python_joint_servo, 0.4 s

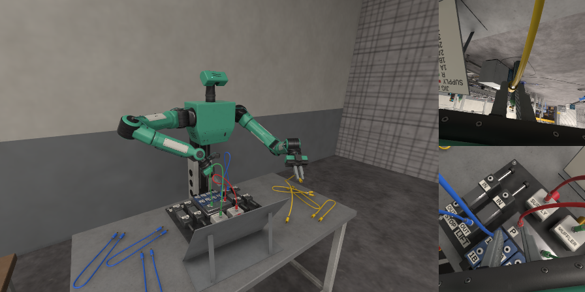R joints 97 63 -127 132 -128 33 -154, 460 -192 167, 33 47 -82, 85 -52 5, 28. L joints 50 22 -41 86 -136 61 5, 785 85 258, 64 -45 -62, 57 82 0, 13. Torso joints 789. Base. Camera 1347 -788 706, -79 53 -29, 56 83 1
right.servo_j([1.695, 1.097, -2.223, 2.300, -2.242, 0.572, -2.691])
right.gripper.move(0.028)
left.servo_j([0.879, 0.383, -0.717, 1.506, -2.373, 1.066, 0.082])
left.gripper.move(0.013)
torso.move(0.789)
base.move(0.000, 0.000, 0.000)

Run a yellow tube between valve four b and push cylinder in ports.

right.servo_j([1.694, 1.098, -2.223, 2.302, -2.244, 0.573, -2.689])
left.servo_j([1.000, 0.325, -0.720, 1.485, -2.372, 1.170, 0.137])
left.gripper.move(0.000)
